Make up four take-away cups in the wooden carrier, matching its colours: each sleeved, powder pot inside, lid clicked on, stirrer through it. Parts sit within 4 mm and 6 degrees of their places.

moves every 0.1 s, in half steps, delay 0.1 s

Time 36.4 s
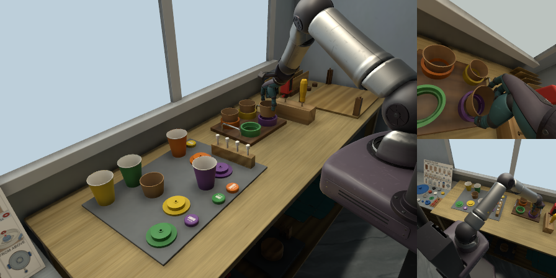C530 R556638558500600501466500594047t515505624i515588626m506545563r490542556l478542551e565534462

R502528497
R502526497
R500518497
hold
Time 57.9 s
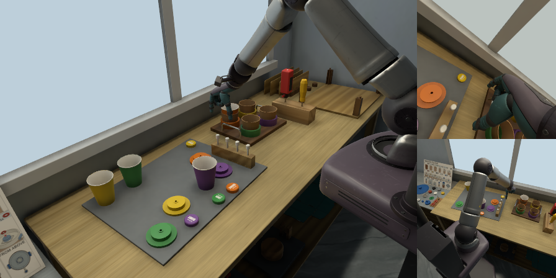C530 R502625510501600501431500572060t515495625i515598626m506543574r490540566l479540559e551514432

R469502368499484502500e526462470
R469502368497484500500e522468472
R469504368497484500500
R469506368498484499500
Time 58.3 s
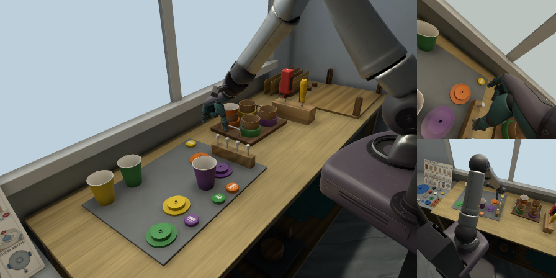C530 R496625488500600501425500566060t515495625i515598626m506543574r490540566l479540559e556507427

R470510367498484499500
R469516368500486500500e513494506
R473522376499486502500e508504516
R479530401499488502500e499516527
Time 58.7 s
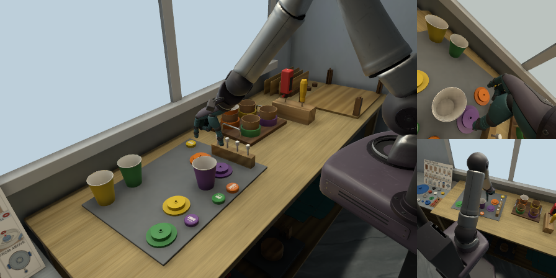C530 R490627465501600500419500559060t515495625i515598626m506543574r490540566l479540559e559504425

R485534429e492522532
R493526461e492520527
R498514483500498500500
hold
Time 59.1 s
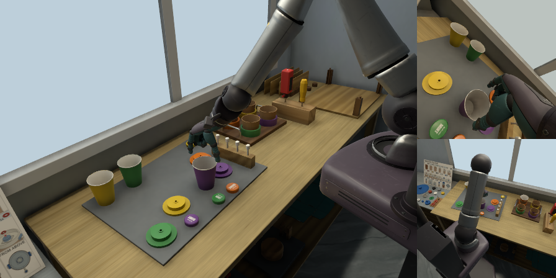C530 R486632451500600500416500554060t515495625i515598626m506543574r490540566l479540559e559506430

hold
hold
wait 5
R506516502499500502500t500504500i500496500
R508532503
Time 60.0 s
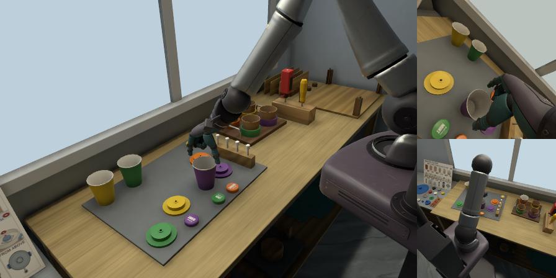C530 R486633451501600500416500554060t515495625i515598626m506543574r490540566l479540559e558507430

R506542502i500496500
R503536500t500503500i500497500
R502522497t500503500i500496500
Rt500503500
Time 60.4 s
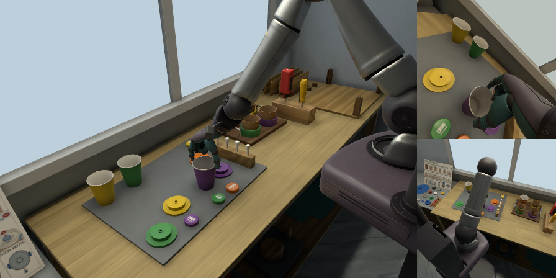C530 R487639451500600500416500554053t515500625i515593626m506543574r490540566l479540559e558512437

Rt500503500i500497500
Rt500503500i500497500
Rt500501500i500498500
Rt500505500i500494500m500500498r500500498l500500499
Rt500509500i500491500m500500497r500500497l500500497
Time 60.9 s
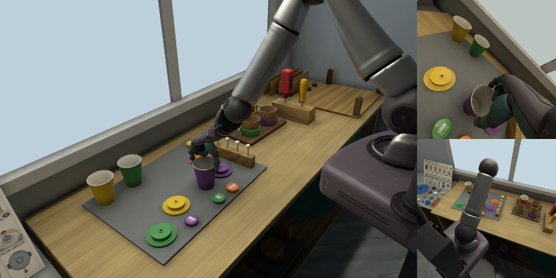C530 R487640451500600500416500554049t515502625i515590626m506543574r490540566l479540559e558513439

R503494500m500500497
R503474502t500511500i500490500m500500497r500500497
R506446505i501489500m500500497r500500497l501500498
R518418522500504500500t500511500m500500497l501501498e524436422
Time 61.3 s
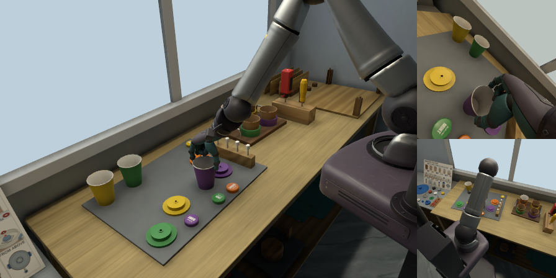C530 R487639451500600500416500554046t515505624i515588625m506543571r490540563l479540556e558512438

R530402542500508500500m500500497r500500497l500501498e525426395
R546404567500512500500e517436386
R555414585499514502500t501510500m500500497r500501497l500500498e503454393
R566434601500518503500e497474423
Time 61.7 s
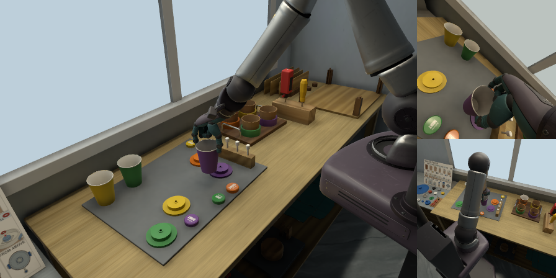C530 R491625457501600500418501557045t515506624i515587625m506543567r490540559l479541554e562501423

R571450607500520500500m500500497l500501498e497488459
R576466614500520500500m500501498r499501498e502498494
R577474615500520500500e503502515
R579482616500520500500e503508528
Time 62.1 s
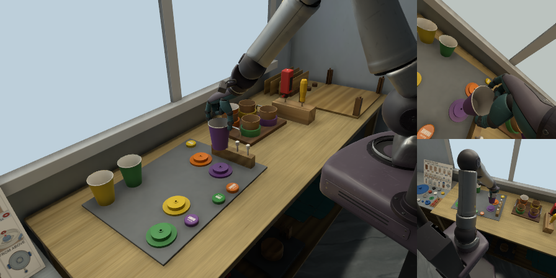C530 R502615475499600499424500565044t515506624i515587625m506544564r490541557l478541552e563497414

R579486616501522498500e500512536
R580492615501522498500e498516542
R577496615501520498500
R577498615500520500500
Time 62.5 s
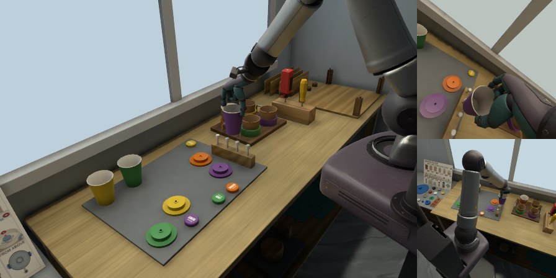C530 R515612495500600499433500574044t515506624i515587625m506544563r490542556l478542551e563499420

R577500615500520500500
R577500615502522501500
R577500615502520501500e497536562
R577500615502520501500e499540566
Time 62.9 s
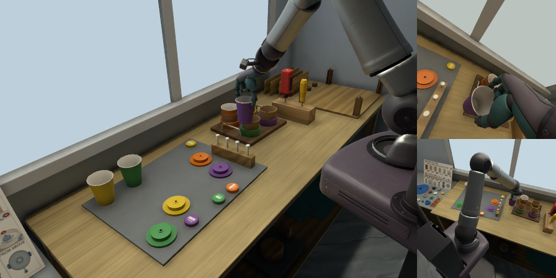C530 R528613515500600499442501582044t515506624i515587625m506544563r490542556l478542551e561504428

R579502616500520500500e501546567
R577504615500520500500
R577506615501520498500
R574510612503520500500
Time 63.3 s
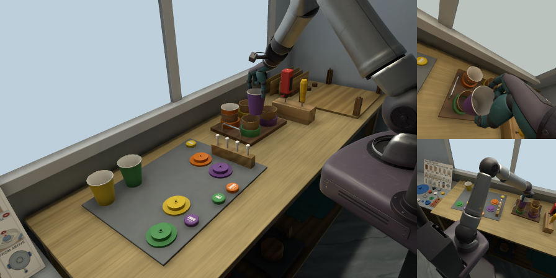C530 R541613535500600499452501588044t515506624i515587625m506544563r490542556l478542551e561511440

R572514608503520500500
R560522588502516501500
R544526563502512501500
R525520533
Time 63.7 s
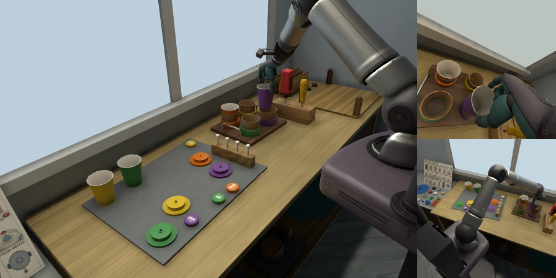C530 R553616554500600500463500593044t515506624i515587625m506544563r490542556l478542551e561523451

R512510514
hold
hold
hold
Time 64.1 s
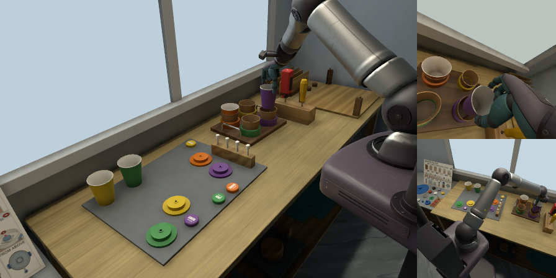C530 R556618558500600500465500594044t515506624i515587625m506544563r490542556l478542551e562526455

hold
hold
R498498496
hold
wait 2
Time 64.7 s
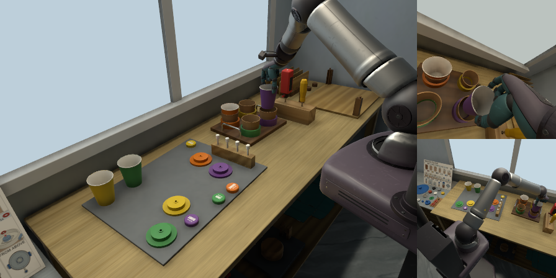C530 R556618558500600500465500594044t515506624i515587625m506544563r490542556l478542551e562526455

hold
R502504497500500497500e502500501
R504512495502500494500
R502528494
R504544495
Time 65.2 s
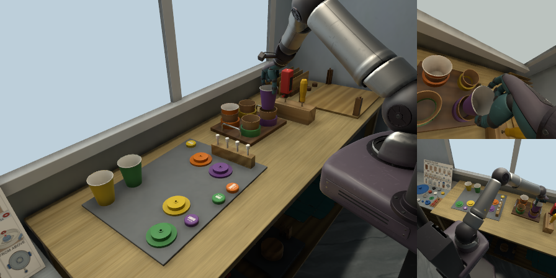C530 R556620558502600501465500594044t515506624i515587625m506544563r490542556l478542551e562526455

R501566496
R502580497
R501576498
R501562498
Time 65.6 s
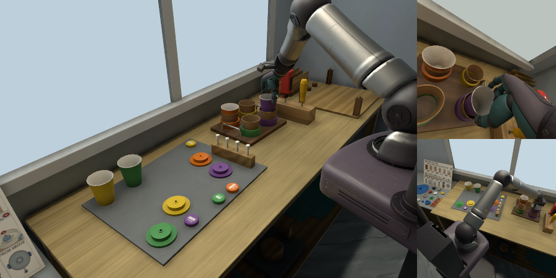C530 R556631557502600501465500594044t515506624i515587625m506544563r490542556l478542551e562530458

R503536500
hold
hold
R501500498
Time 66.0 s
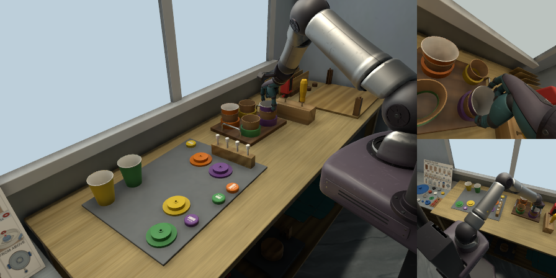C530 R556637557502600501465500594044t515506624i515587625m506544563r490542556l478542551e563534460

hold
Rt501507500i500493500m500501499r500501500
Rt500502500i500498500m500500499
R501500498t500499500i500501500m500499500r500499500
Rt500497500i500503500m500499501r500499500
Rt500495500i500505500
Rt500489500i500511500m500500505r500499504l500499501
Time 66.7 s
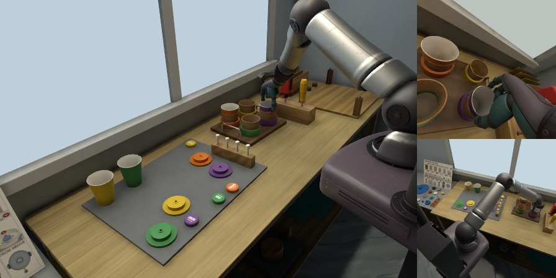C530 R556638558502600501465500594047t515504624i515589625m506544563r490541556l478542552e563534461

R500494497t500492500i500509500m500500506l501498505
R498474496i500505500m500499507r500499507
R492450491m500500506l500499503
R468434472500494500500i500499500r500500504l500500502e486458463
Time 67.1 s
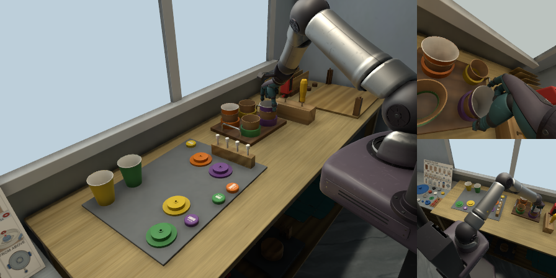C530 R556637557502600501465500594061t515495624i515599625m506543569r490540561l479540555e562534460

R437434450500490500500m500500503r500500502l500500502e479448450
R412446430500484500500r500500502e471448444
R399460422499482502500m500500501l500500502e463456440
R395474419499482502500e464466443
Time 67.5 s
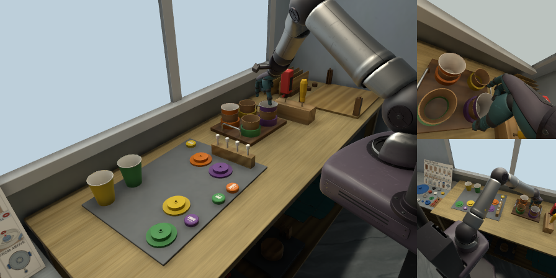C530 R547626551502600501461499592060t515495624i515598625m506543574r490540565l478539558e559525452

R394482418499482502500e465472444
R395488417500482500500e465478447
R395490417500482500500e465482447
R395494417500482500500e464488449
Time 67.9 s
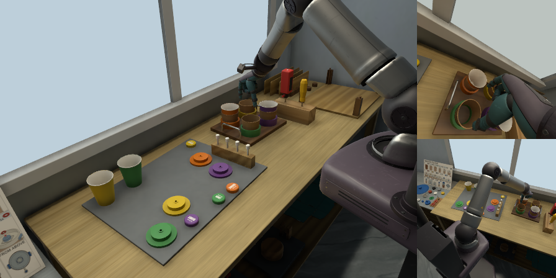C530 R529623537501600501451499587060t515495624i515598625m506543574r490540566l478539559e553520443

R394494418499482502500e463492450
R392496417497482500500e463496450
R394498418497482500500e462500452
R394498418499482502500
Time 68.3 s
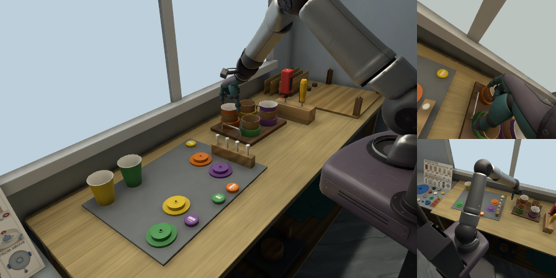C530 R510622523501600501442500582060t515495624i515598625m506543574r490540566l478539559e547517434

R394498418499482502500
R395498417500482500500
R395498417500480500500
R393498415499480502500e465518451
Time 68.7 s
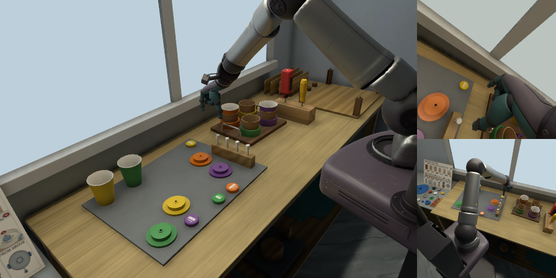C530 R491622509501600501434500575060t515495624i515598625m506543574r490540566l478539559e540518424

R394496418499482502500e466520455
R394498418499482502500
R394498418500482500500
R394500418500482500500
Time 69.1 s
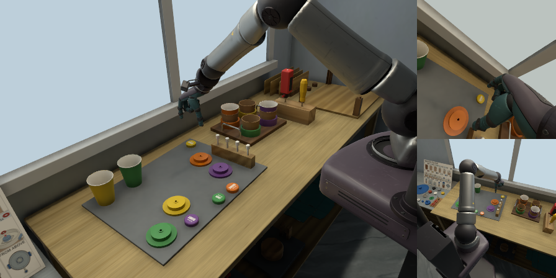C530 R472622495501600500426500567060t515495624i515598625m506543574r490540566l478539559e534522416

R394502418499482502500
R395504417499482502500e467540464
R395504417499482502500
R395508417499482502500
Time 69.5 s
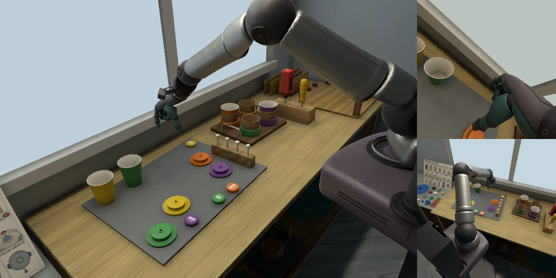C530 R454622481501600500419501559060t515495624i515598625m506543574r490540566l478539559e528528408

R394512418499482502500
R397520421500482503500
R404530424500482503500
R426538439500486500500e472568496
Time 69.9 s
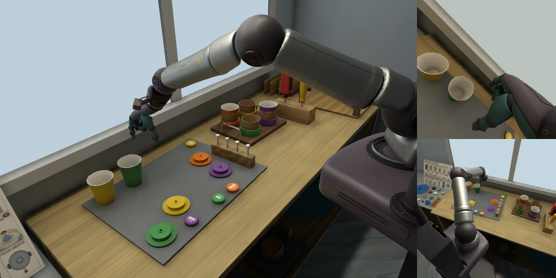C530 R435625467501600499413501550060t515495624i515598625m506543574r490540566l478539559e522538403

R453542460500490500500
R478532480
R493516492
hold
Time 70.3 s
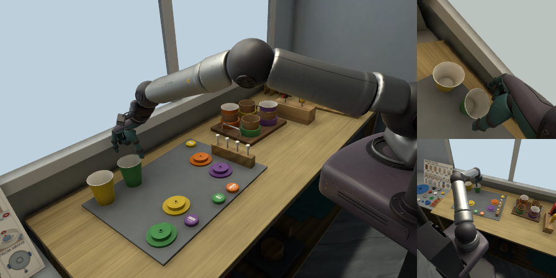C530 R424632459501600500410501543060t515495624i515598625m506543574r490540566l478539559e518547402

R501498498
hold
R503500500t500505500i500495500
R503516500
R503534500500500503500i500496500
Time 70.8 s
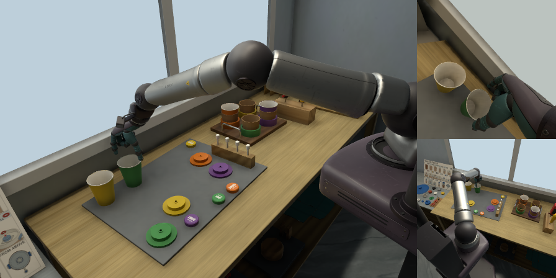C530 R424632458500600499410501543059t515496625i515597626m506543574r490540566l478539559e518548402

R503542500t500504500i500496500
R504538501t500504500i500495500
R504524501t500504500
Rt500502500i500498500
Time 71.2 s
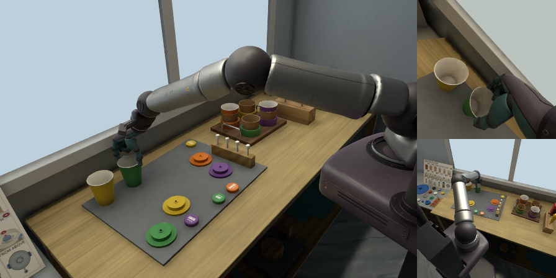C530 R424638458499600500410500543051t515501624i515591625m506543574r490540566l478539559e517551403

Rt499507501i500494501m500500498r500501498l501500499
Rt500510501i501491501m500500497r500500497l501500497
Rm500500497
Rt501509500i501490500m500500497r500500497
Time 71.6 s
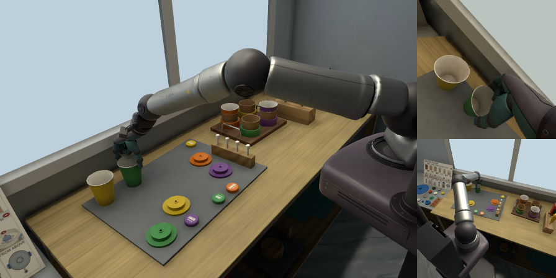C530 R424640458499600500410500543047t515504625i515589626m506543573r490540564l479540558e517552403

Rm500500497r500500497l501500498
R503494500i500491500m500500497l501501498
R503474500t500509500m500500497r500500497l500500498
R508448503500502500500m500500497l500500498
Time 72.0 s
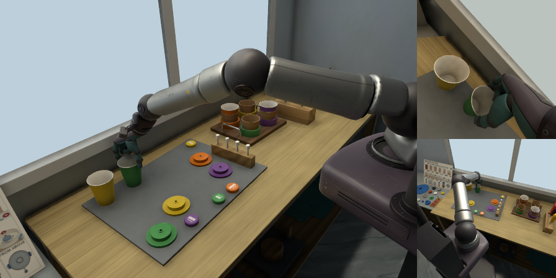C530 R424640459499600500410500543045t516505625i515587626m506543568r490540561l479540555e517552403

R523418513500504500500t500510500i500491500m500500497r500501497l500500498
R541400525500506500500e523426493
R564402541500510500500i500490500m500500497r500501498l500501498e531414499
R582416555500512500500e536416506
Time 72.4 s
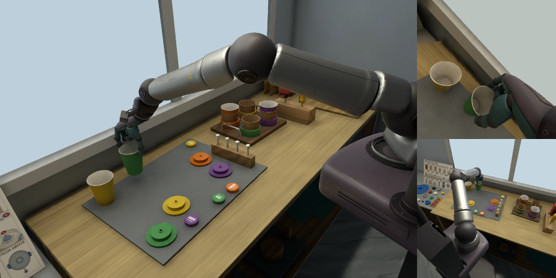C530 R428627461499600500411499545044t515506625i515587626m506544565r490541558l479540553e519544401

R597436564500514500500e538424510
R605450571500516500500t501509500m500502499r499501499l500501499e539432515
R609462571501516498500e539438521
R611472573500516497500
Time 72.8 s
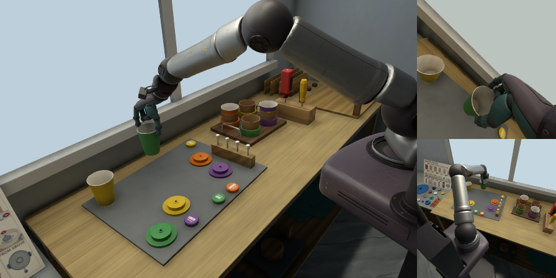C530 R444616472499600500415499553045t515506625i515587626m506545563r490541556l478541551e526529403

R612480574500516497500r500502499
R611486575500518500500
R613490577500518500500
R613494577500518500500e539468541
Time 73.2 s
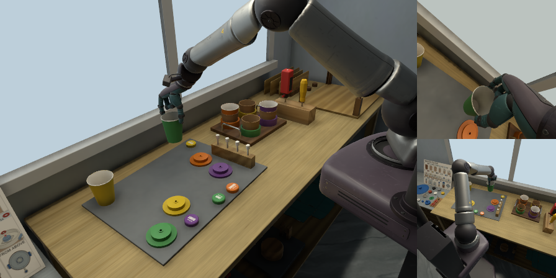C530 R462613485499600500421500561045t516506625i515587626m506545563r490543556l478542551e532520407

R613496577500518500500e538472545
R612498574500518500500e538476545
R612498574500518500500e536480544
R614500575501518498500e535484546
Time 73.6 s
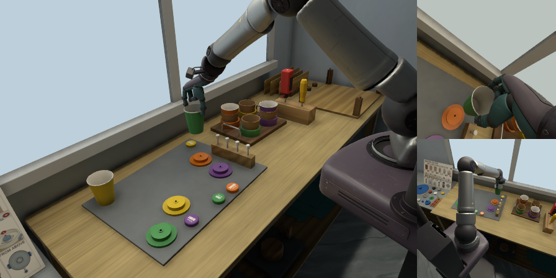C530 R481612498499600500428499569045t516506625i515586626m506545563r490543555l478542551e539515415

R614500575498516499500
R613500577500516500500
R613500577500518500500
R613502577500518500500
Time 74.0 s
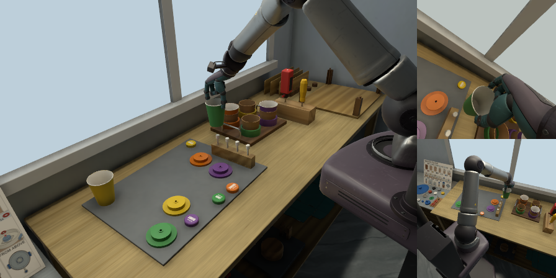C530 R500613512499600500435500576045t516506625i515586626m506545563r490543555l478542551e546512423

R612504574500518500500e533502552
R612508574500518500500t499509500i501491500e536504554
R612510574500516500500
R605514571500516500500
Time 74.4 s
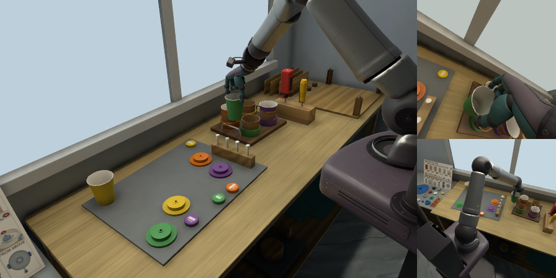C530 R519614525499600500444500583045t515506625i515586626m506545563r490543555l478542551e552512431

R586520558500514500500
R563526543
R537522521501506498500
hold
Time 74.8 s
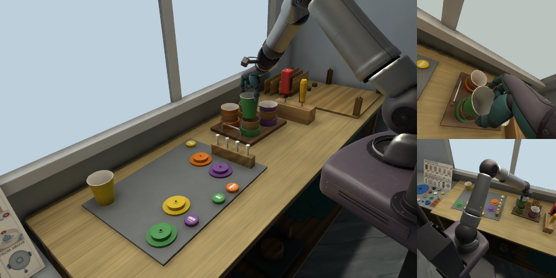C530 R533618534499600499450500587045t514506625i515586626m506545563r490543555l478542551e556515440

hold
hold
R501504498502500501500
R501512498503500502500t502509500
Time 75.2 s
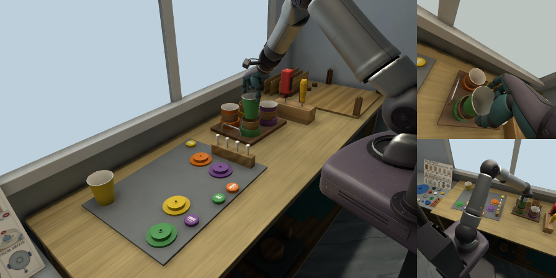C530 R534618535500600500451500587045t514506625i515586626m506545563r490543555l478542551e556516441

R501528498
R501544498
R501566498e517524539
R501580498e523532549
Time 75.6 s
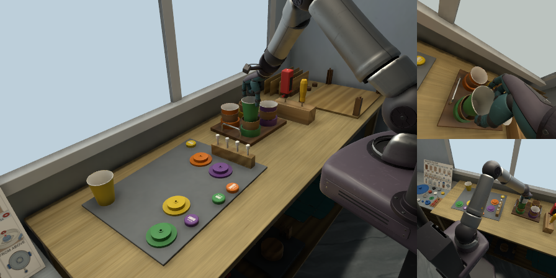C530 R534624535499600501451499587045t516506625i515586626m506545563r490543555l478542551e558517443

R503576500502500501500e525532548
R501562498e520528539
R501536498e513518526
R501516498e507510513
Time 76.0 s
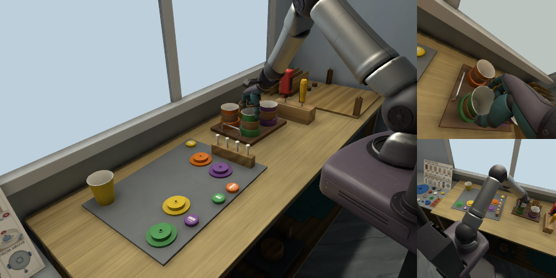C530 R534636535499600502451498587045t516506625i515586626m506545563r490543555l478542551e561521451

Re502504504
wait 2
R501500498t499507500i500493500
R501502498t500502500i500498500
Rt500499500i500501500
Rt500497500i500503500
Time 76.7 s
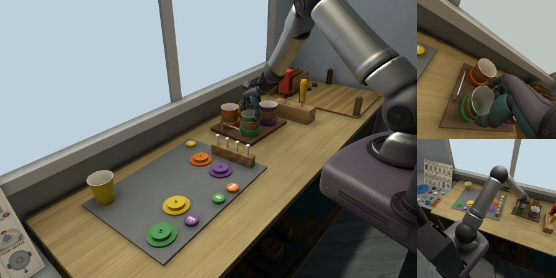C530 R534638535499600502451498587045t515506625i515587626m506545563r490543555l478542551e562523452

Rt500495500i500505500
R501494498t500490500i500510500m500499505r500498504l500498504
R498472496t500492500m500498507l500499503
R489450488500498500500m500498507r500498507l501498506
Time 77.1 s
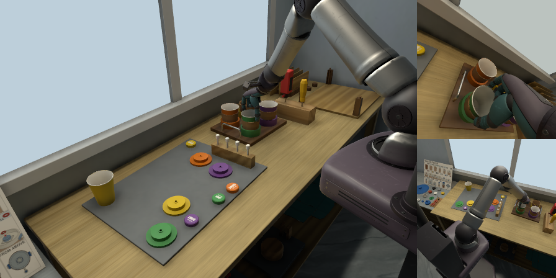C530 R534638535499600502451498587054t515500625i515593626m506545564r490543556l478541551e562523452

R461440466500492500500m500500506l501499503
R431444442500486500500m500500505r500500502l500500502
R407458424500482500500r500500502l500500502e463470440
R397470418500480500500r500500502e462478442
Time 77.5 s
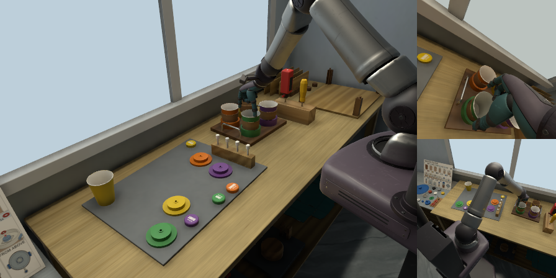C530 R528629531499600502447498585061t515495625i515599626m506544572r490541563l478539556e558518445

R392480414498480499500e462486445
R390486413498478499500r500500502l500500502e460494445
R392490411500478500500e458498446
R392492411500478500500r500499501l501500501e455502447
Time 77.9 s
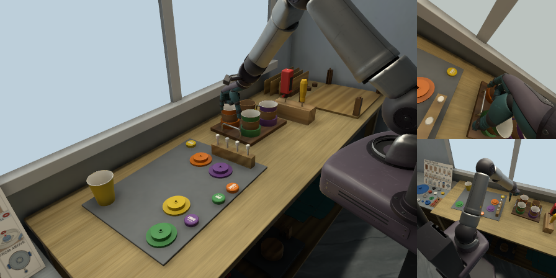C530 R509625516499600501438498578061t515495625i515599626m506543574r490541565l478539558e552515435

R393494413500480500500e455506447
R392496414500480500500e455512447
R392498414500480500500e454516446
R390498413499478502500
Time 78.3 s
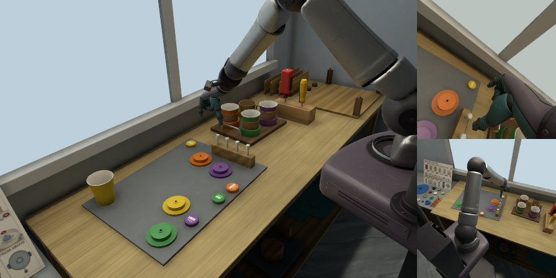C530 R490624502499600501428499570061t515495625i515599626m506543574r490540566l479539559e544515425

R392496414500478500500
R390498413500480500500
R392498411500480500500
R392498411499480502500e459534449
